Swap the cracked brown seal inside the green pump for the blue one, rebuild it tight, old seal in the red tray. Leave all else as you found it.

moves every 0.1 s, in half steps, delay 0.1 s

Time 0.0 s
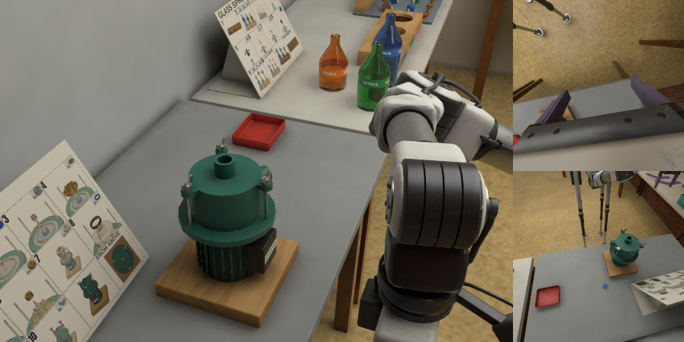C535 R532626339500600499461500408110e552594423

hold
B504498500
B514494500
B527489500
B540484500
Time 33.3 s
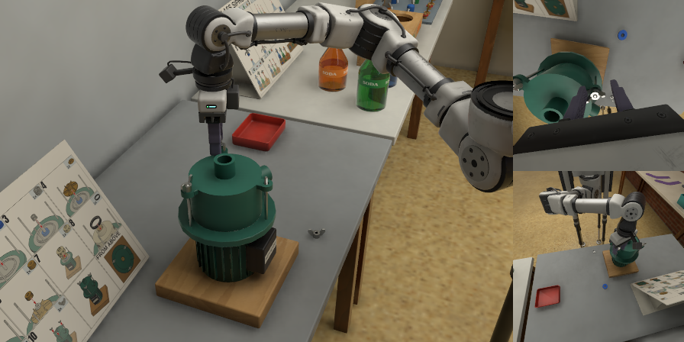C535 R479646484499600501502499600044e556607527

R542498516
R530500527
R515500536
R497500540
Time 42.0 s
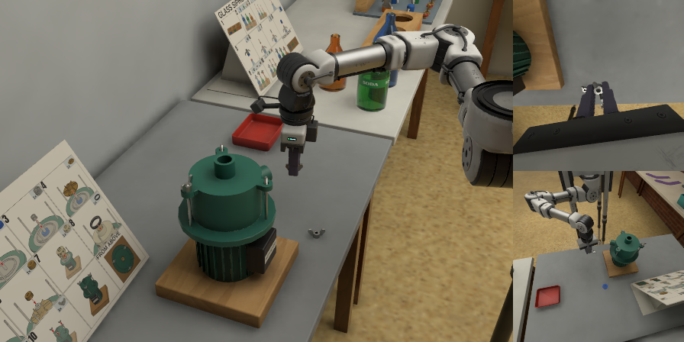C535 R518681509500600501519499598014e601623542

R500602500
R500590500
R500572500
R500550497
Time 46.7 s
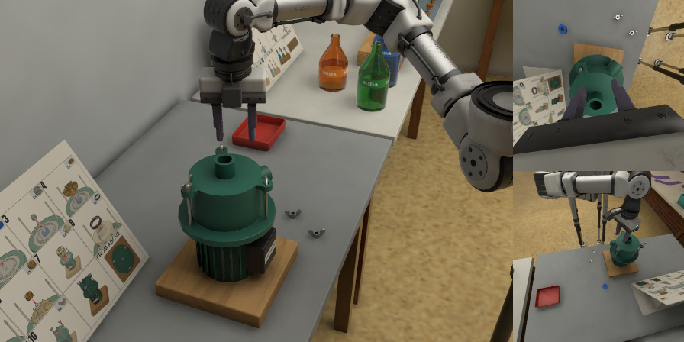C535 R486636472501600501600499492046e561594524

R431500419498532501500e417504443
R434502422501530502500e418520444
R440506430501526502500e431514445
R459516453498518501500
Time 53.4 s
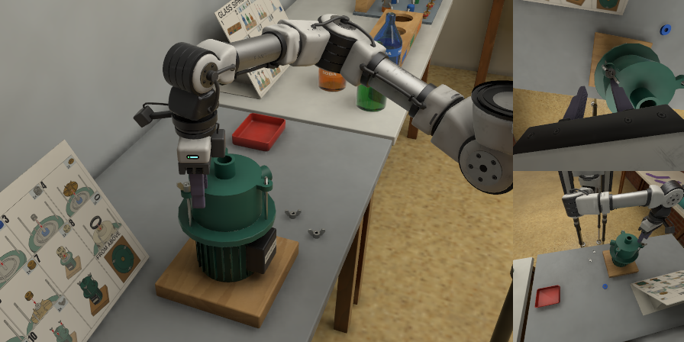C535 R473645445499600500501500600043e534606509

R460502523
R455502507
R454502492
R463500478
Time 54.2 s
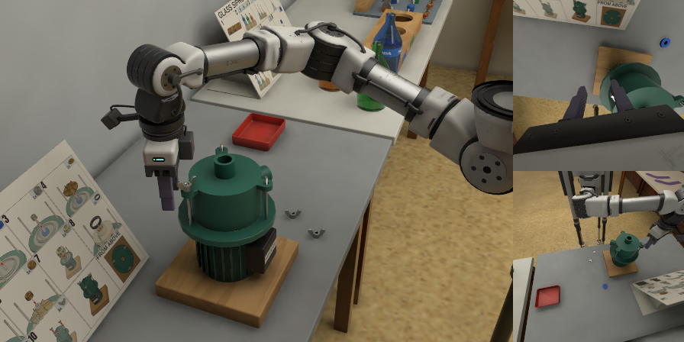C535 R462645443499600501502499600044e528606501

R539498478
R545498496
R546498508
R537498522
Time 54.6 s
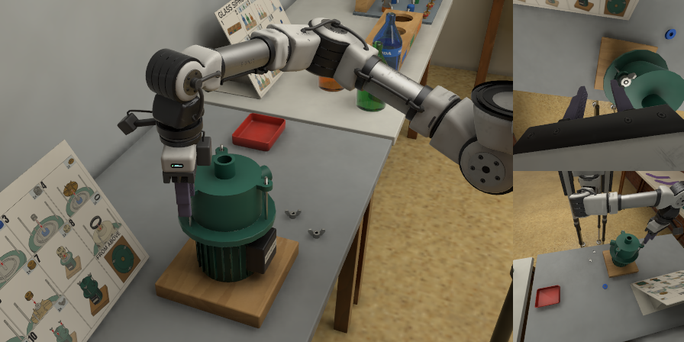C535 R470645439499600501501499600044e530605503

R522500533
R503500538
R488500537
R473500530
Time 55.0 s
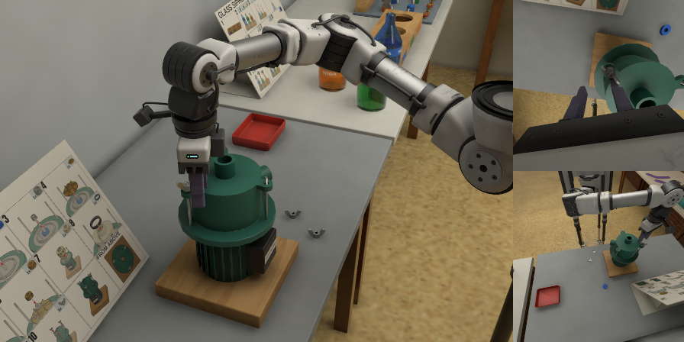C535 R473645445499600500501500600043e534605509

R461500522
R455502507
R454502492
R463500478
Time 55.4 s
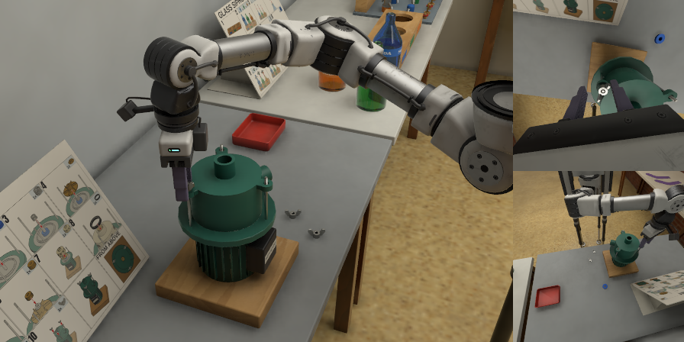C535 R465645449499600500502500600044e533606507

R478498467
R495500461
R511500462
R527500470
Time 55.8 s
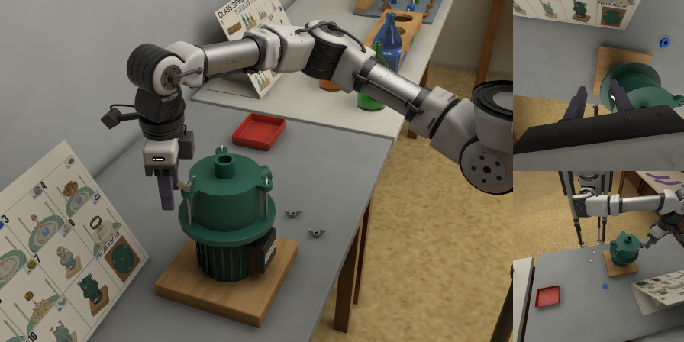C535 R462645442499600501502499600044e528606501

R540498480
R546498495
R546498508
R537498522e521508532
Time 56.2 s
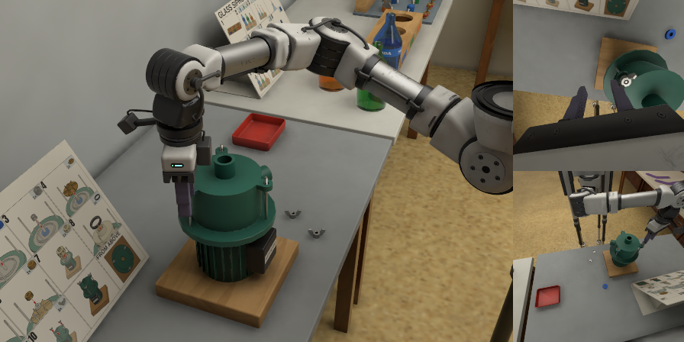C535 R470645439499600501501499600044e530605503

R522500533e519510528
R503500538e517506522
R489500538
R473500530
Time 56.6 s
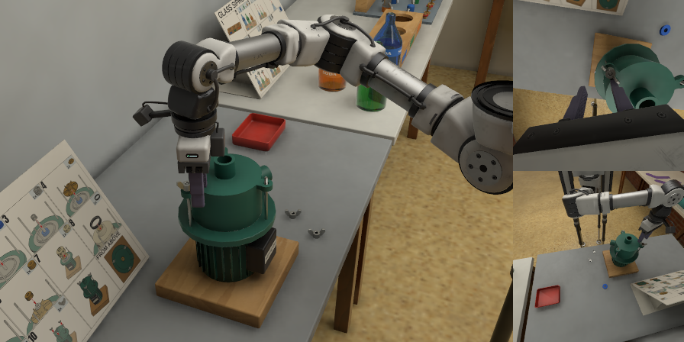C535 R473645445499600500501500600043e534606509

R461502522
R455502507
R454502492
R463500478
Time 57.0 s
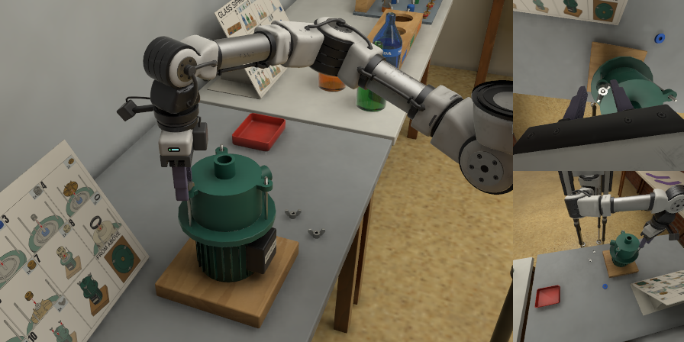C535 R465645449500600500502500600044e532606507

R478500467
R494500462
R511500462
R529498468
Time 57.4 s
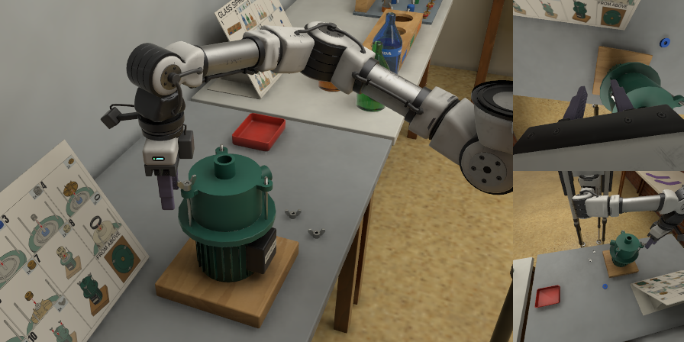C535 R461645442499600501502499600044e528606501

R540498480
R545498496
R544498509
R537500522
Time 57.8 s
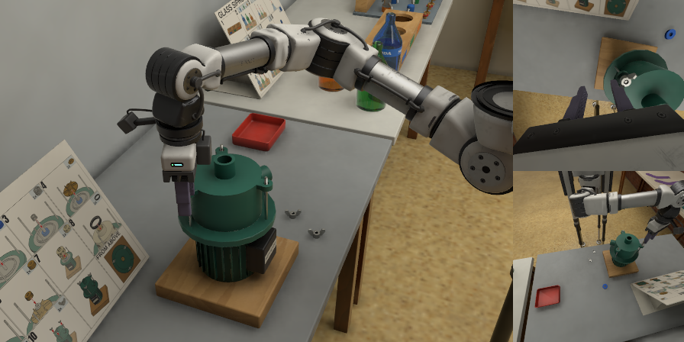C535 R470645439499600501501499600044e530605503

R522500533
R506500538
R489500538
R471500532
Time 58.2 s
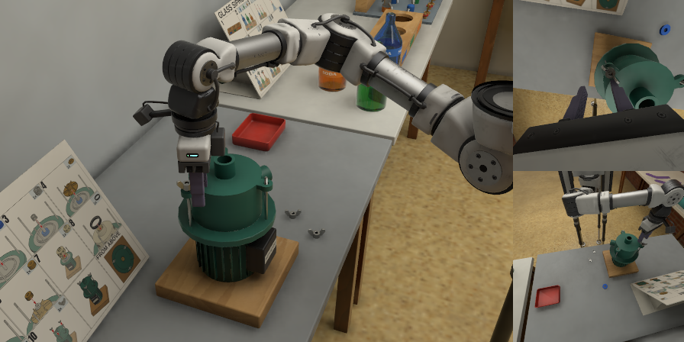C535 R473645445499600500501500600043e534605509

R460500520502504499500
R452502496500510500500
R457502483500518500500
R490502500500522500500
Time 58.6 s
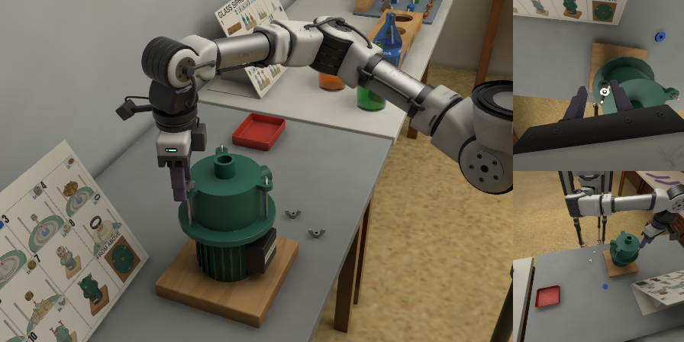C535 R465645448499600500506500600044e532606507

R526502525500522500500
R529500526501514502500
hold
R500500497500500500500
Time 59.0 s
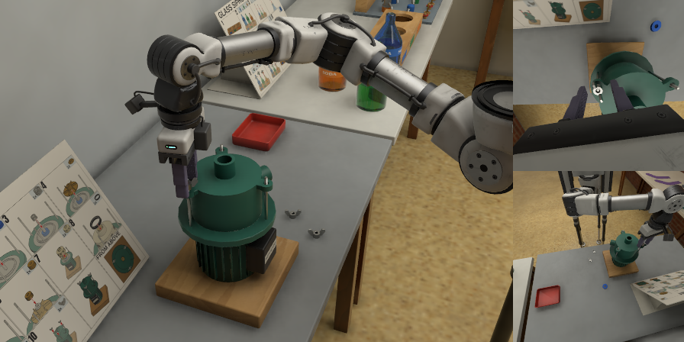C535 R468645451499600501519499598044e534605509

hold
R501500502500500500460
R500500500500500500460
R500500500500500500460
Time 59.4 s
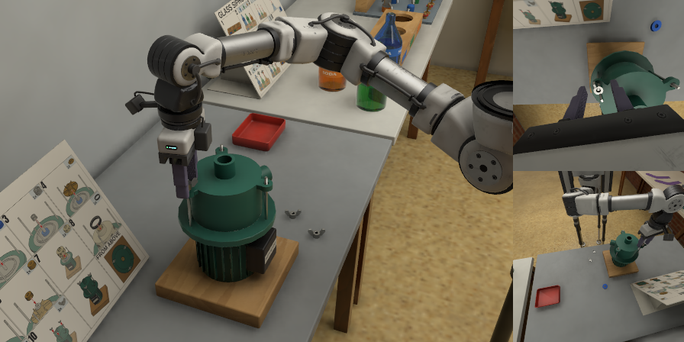C535 R468645451499600501519499598044e534605509

hold
R500500500500500500466
hold
hold
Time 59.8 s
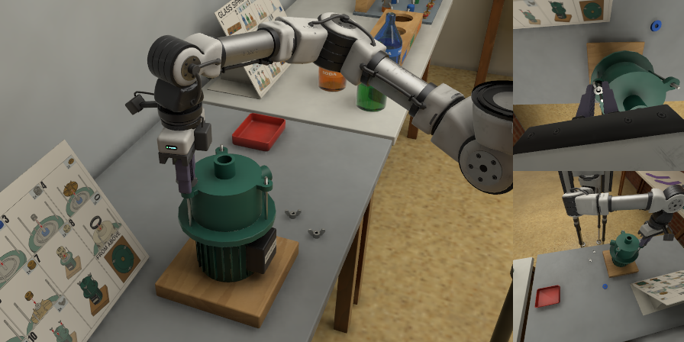C535 R467645451499600501519499598015e534605509

hold
hold
R500498500
R500496500
R500496500
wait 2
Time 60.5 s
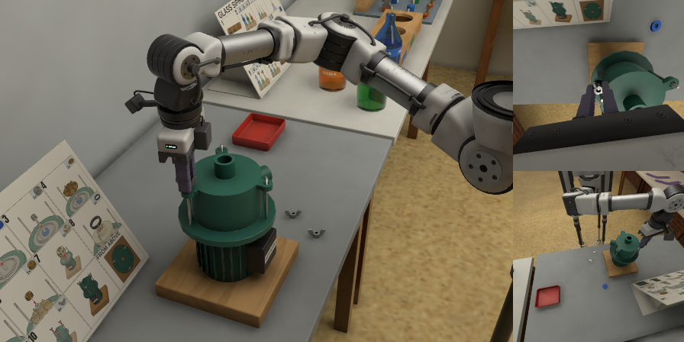C535 R467645451499600501519499598014e534605509

R500482500
R501462504
R512454526
R525458554e533492530
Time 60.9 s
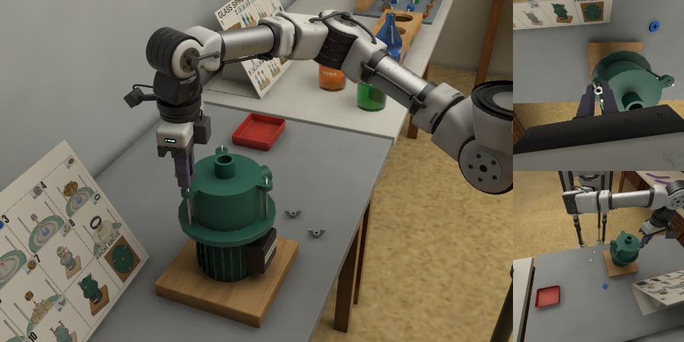C535 R468641451499600501519499598014e535603508

R537474580
R543492593
R545502599
R546504601
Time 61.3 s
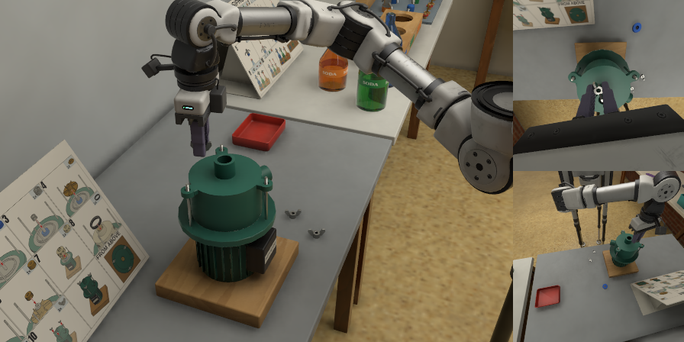C535 R475635466499600501519500598014e545602518

R546502601e577500549
R547502599e584486542
R547502599e583492537
R546506598
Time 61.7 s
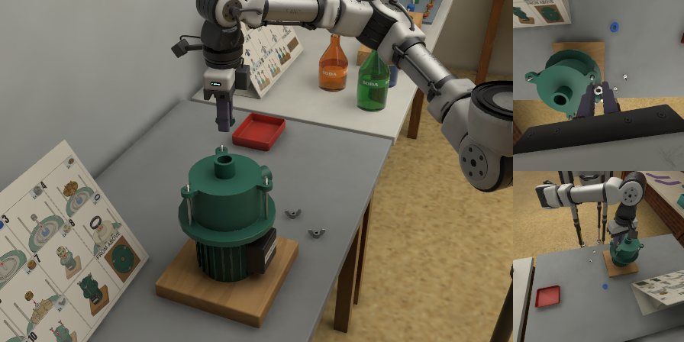C535 R484636487499600501519499598014e561602528

R543518597
R541534591
R535556576e566512521
R529578558e555514516
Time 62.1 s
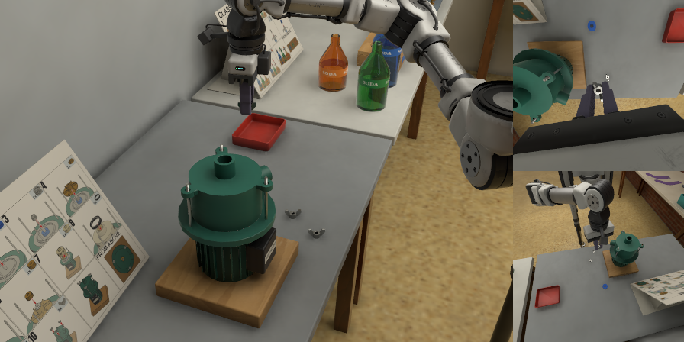C535 R494640508499600501519499598014e577606535

R519596536e535534516
R509606518e520552517
R502608506e507550512
R500608500
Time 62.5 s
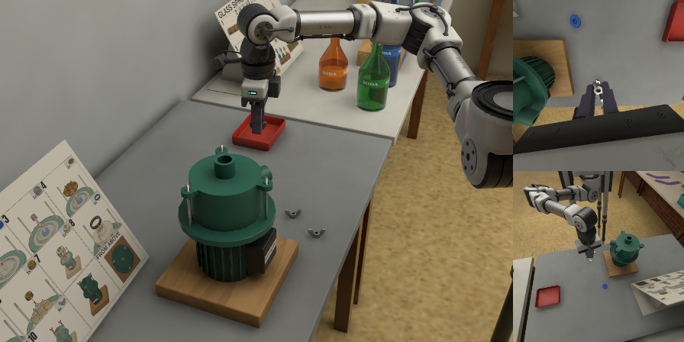C535 R498659517500600501519499598014e585612539

R500608497
R500608497498500501500
R500608500
R500606500
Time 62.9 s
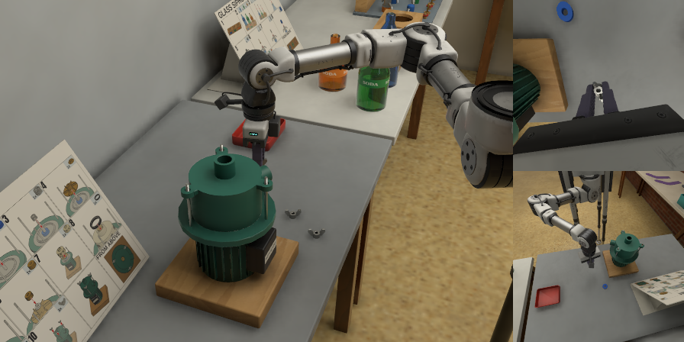C535 R498683517500600501519499598014e586623541

R500594497
R500578497
R500556500
R500536500
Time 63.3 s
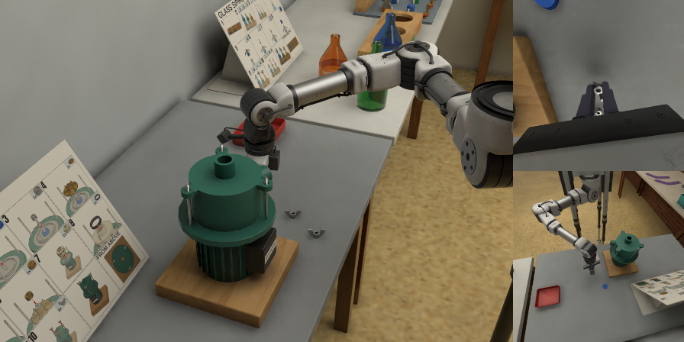C535 R498703517499600500519500598014e585633541

R500524500
R500518500
R500510500
R500506500
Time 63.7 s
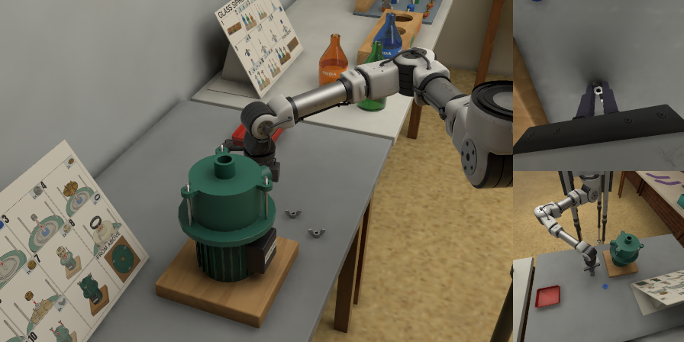C535 R498709517499600500519500598014e584636541

hold
hold
R500502500
R500500500500500500532
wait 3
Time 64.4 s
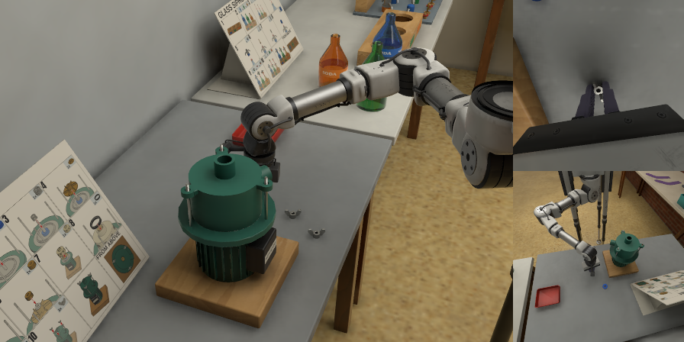C535 R498709517499600501519500598023e584636541

hold
hold
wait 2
R500482500
R500458500
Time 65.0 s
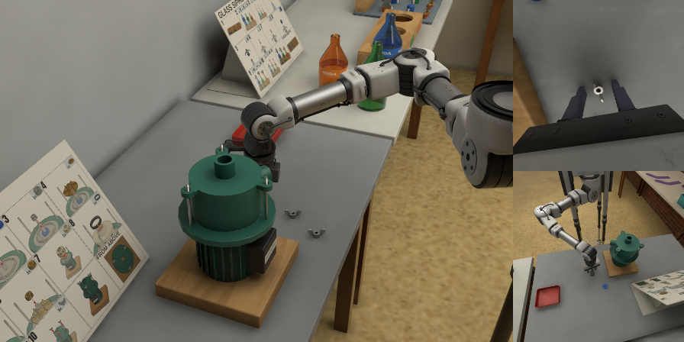C535 R498709517499600501519500598046e584636541

R501430502500506500500e504472502
R500410500500512500516
R500398500500516500500
R501392502499518498500
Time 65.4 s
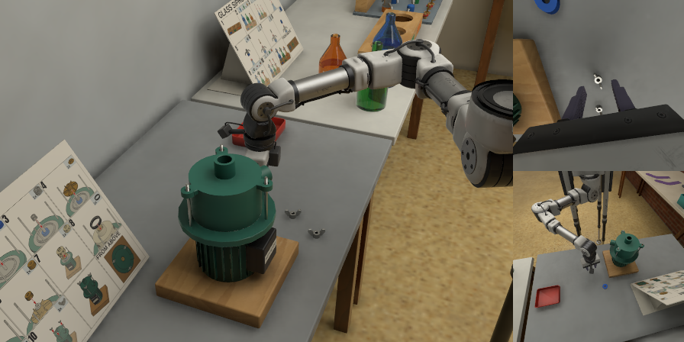C535 R498696517499600501524500597046e586630541

R500390503499518498500
R500390503500518500500
R500390500502518499500
R500390500502520499500
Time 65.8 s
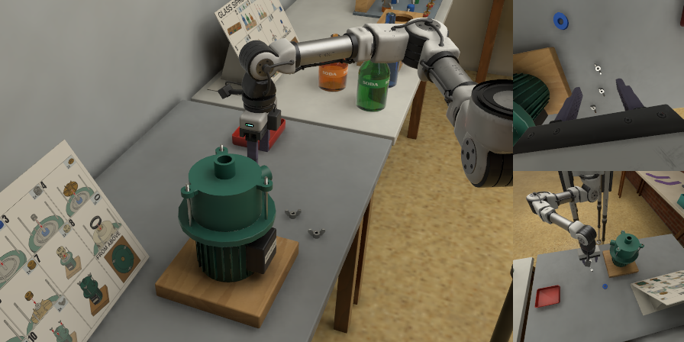C535 R498672517499600500536500593062e586618540

R498390497500520500500
R496392488500520500500
R490402467499522498500
R483414445499524498500
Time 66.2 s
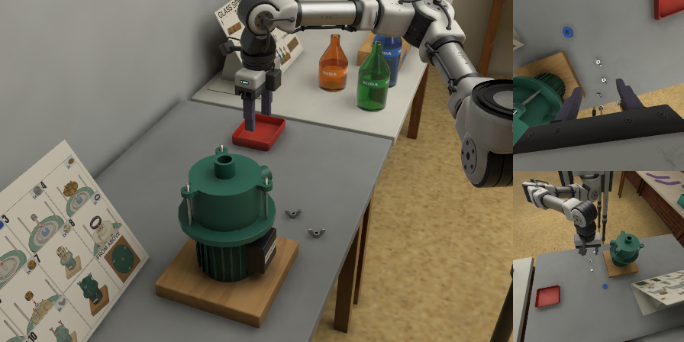C535 R498648516499600501549499587062e585605537

R477438422500524500500
R473462405500522500500
R469482396500520500500
R469494393500520500500e437484470
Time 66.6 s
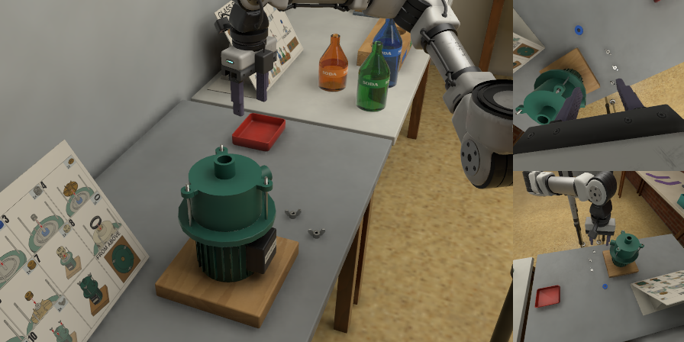C535 R494634500500600501564499577062e577594531

R469500393500518500500e428510474
R471502394498518501500e427510470
R471500399498518501500e434494462
R476500408500516500500e438498464
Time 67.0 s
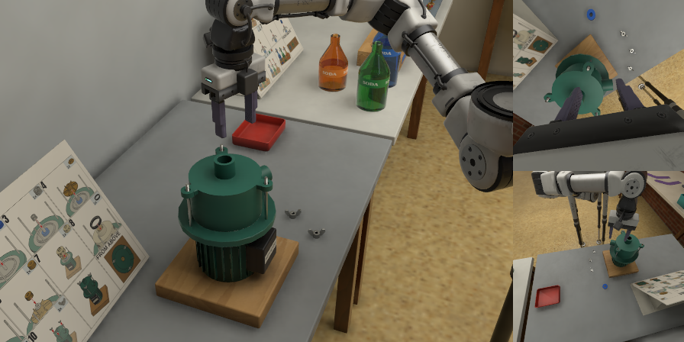C535 R487634477500600501574499567062e562593524

R483512435500510500500e447522480
R489522466500506500500e468528494
R496516488e487516500
R499506496e498504501
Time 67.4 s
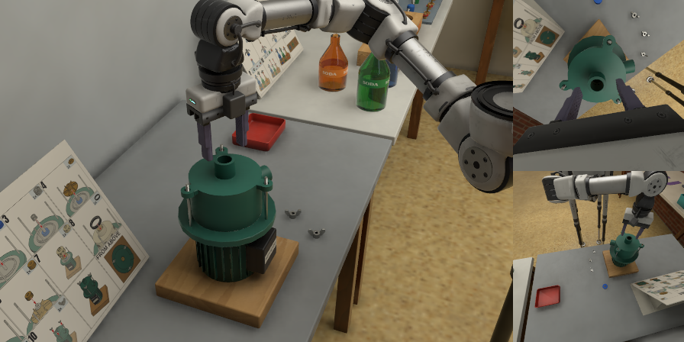C535 R483636463500600501579499561062e551596519

Re500500500
hold
hold
R501510502
R500520500
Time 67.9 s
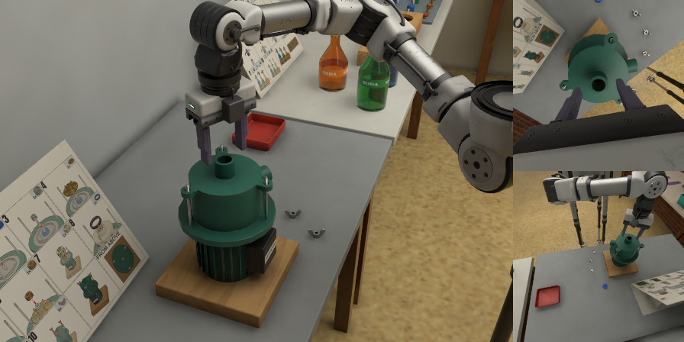C535 R483637463500600501580499561062e551596519

R498532501
R500536500
R500532500
R500524500
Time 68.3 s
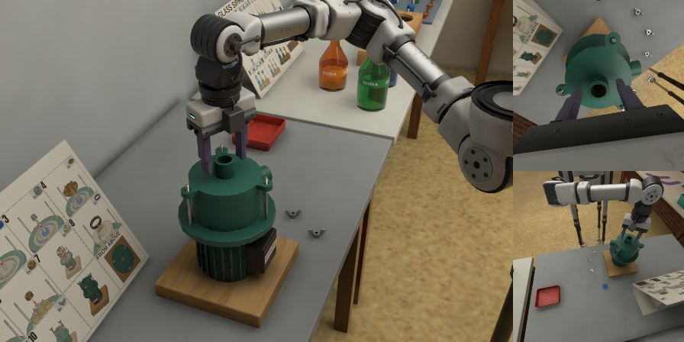C535 R483643463500600501580499561062e551599520

R500512500
R500504500
hold
R500500500498500501460
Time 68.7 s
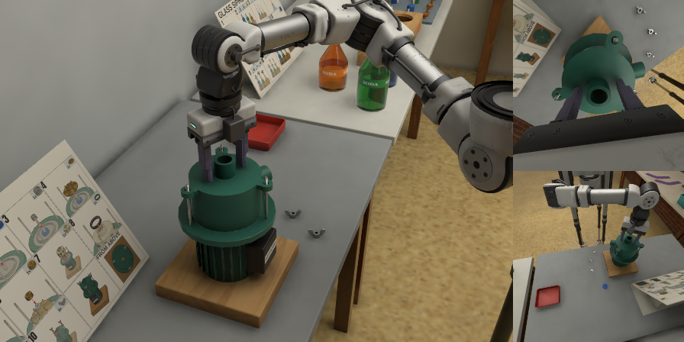C535 R483646463500600501580499561062e550600521

R500500500498500501460
R500500500500500500460
hold
R500500500500500500460
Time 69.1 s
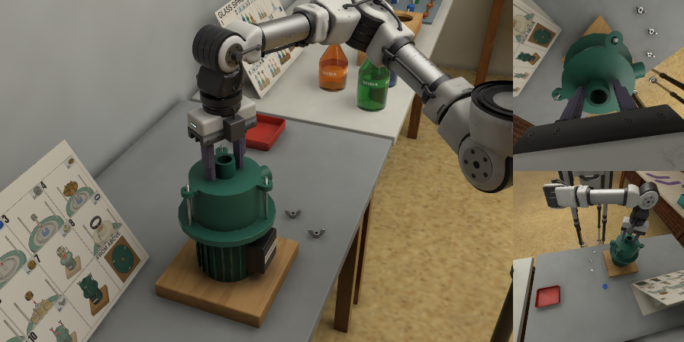C535 R483646463500600501580500561044e551600521

R500500500500500500462
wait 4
R500482500
R500458500
R500424500
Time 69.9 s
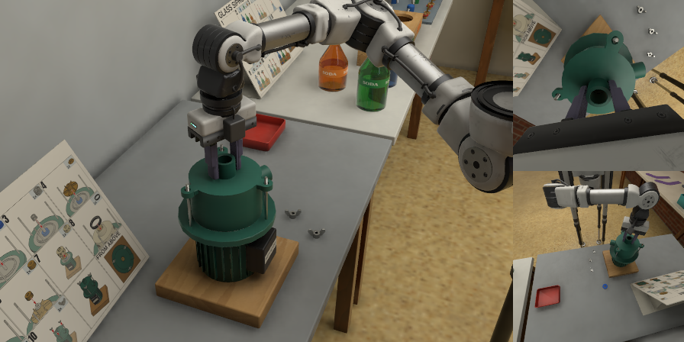C535 R483645463500600501580500561038e551600521

R501394502
R501382502
R506390511
R523426543
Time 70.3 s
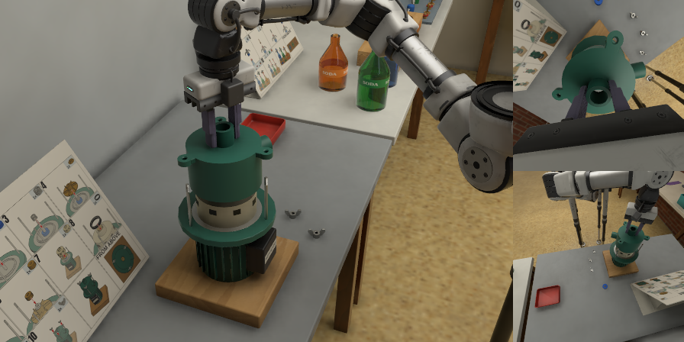C535 R483627463500600501579499561038e552591517

R541462577e555502536
R552486596
R555494599
R553496597
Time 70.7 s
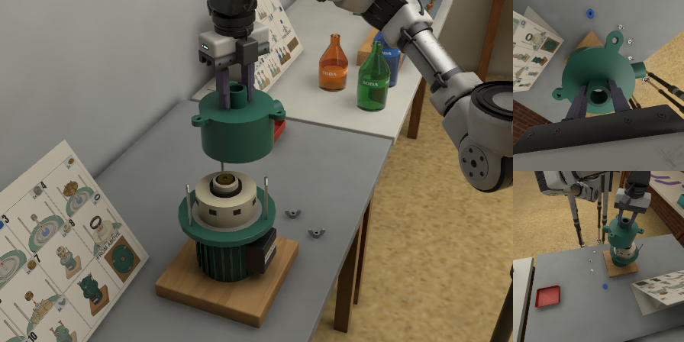C535 R490617477499600501579500561038e562590523

R553496597
R553496597
R553494597
R553494597e580502517
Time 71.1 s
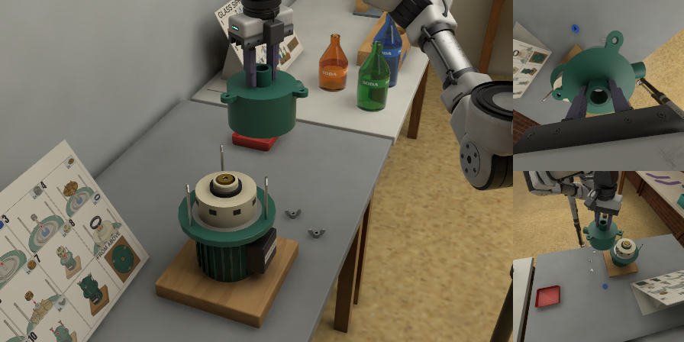C535 R502618498499600501579500561038e578594531

R553496597e578498511
R555496596e572504509
R553496597e573492500
R553494597e565490496
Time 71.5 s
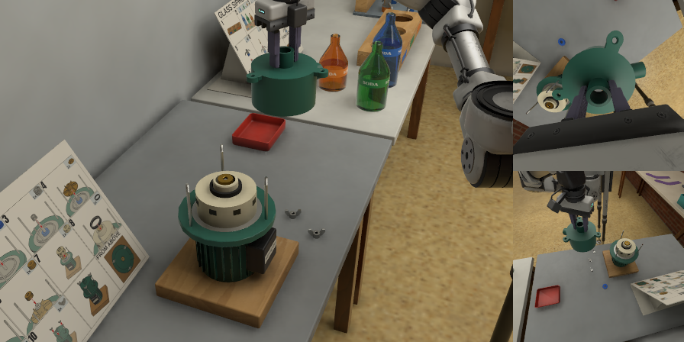C535 R513618519499600501579500561038e594596535

R553492597e554504499
R553496597e546510501
R553498597e547492492
R554500595e541490491
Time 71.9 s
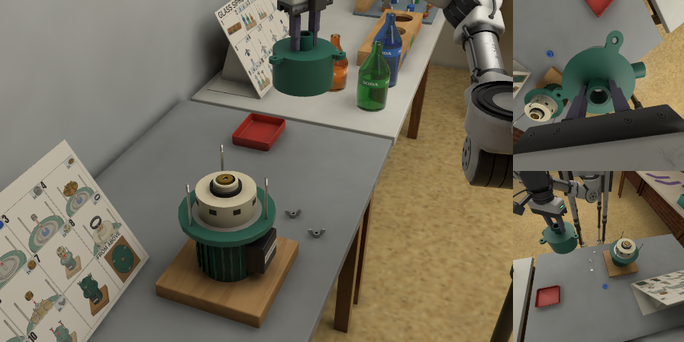C535 R524618540499600501579500561038e607597534

R551508591e532502496
R544536582
R535564566
R522584539500500497500e528532507
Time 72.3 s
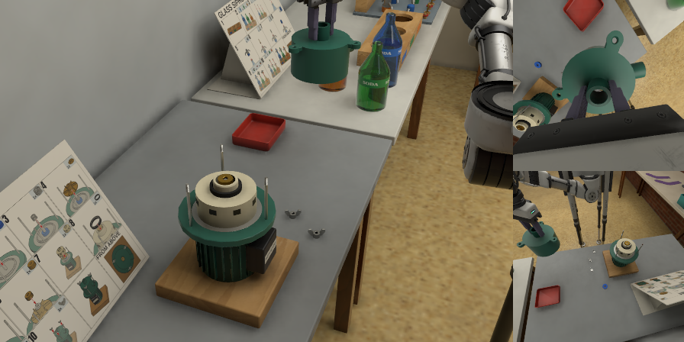C535 R535622560499600501579500561038e615598534

R509596516e527524502
R503602500e525530504
R500604497e519544508
R499604496e513550510
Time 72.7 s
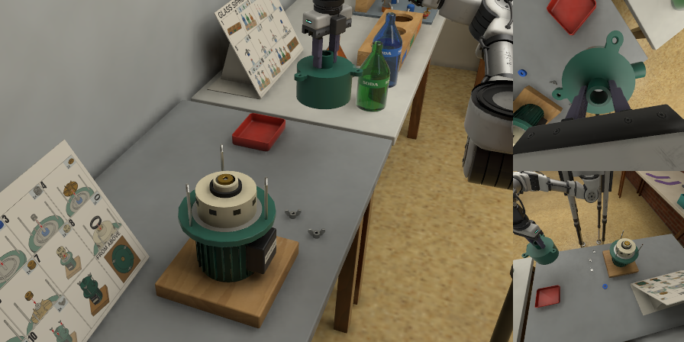C535 R538644565500600501579499561038e621606535

R500602497e512550509
R500602497498500501500e509552508
R499600498e503548508
R499588498
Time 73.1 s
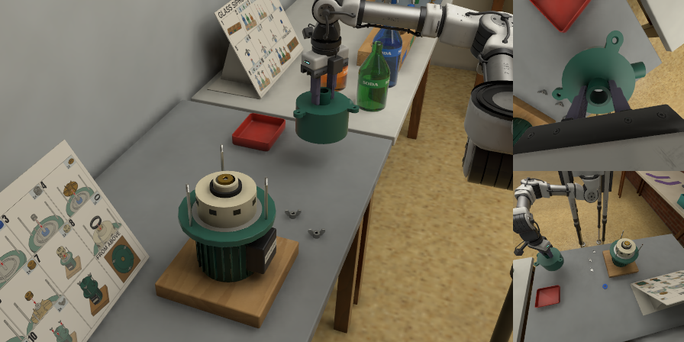C535 R538668565500600501580500561038e624617537

R500572497
R500548497
R500530497
R500516497
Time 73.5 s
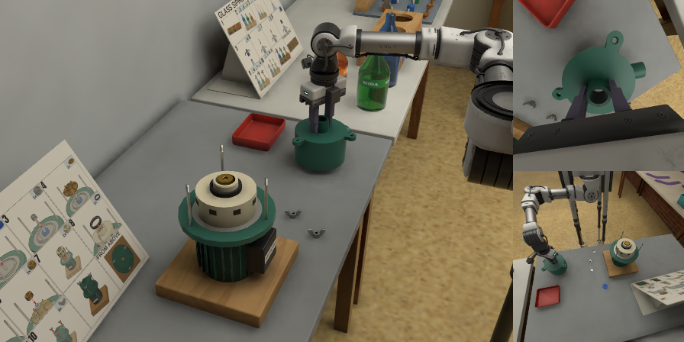C535 R538685565500600500580500560038e624625538

R502512499
R500504500
hold
hold
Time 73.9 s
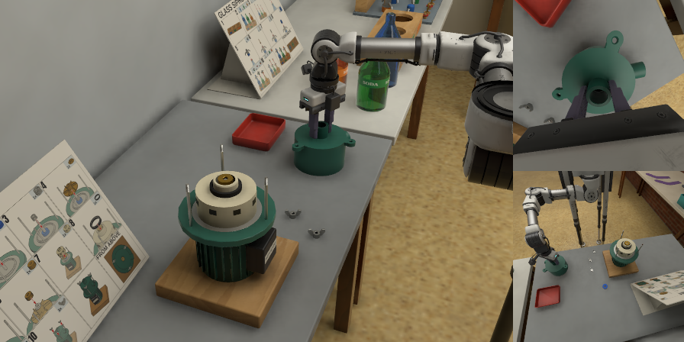C535 R538688565499600500580500561038e624627538

R500498500
R501502502500500497524
R501500502
hold
R500500500502500499500
hold
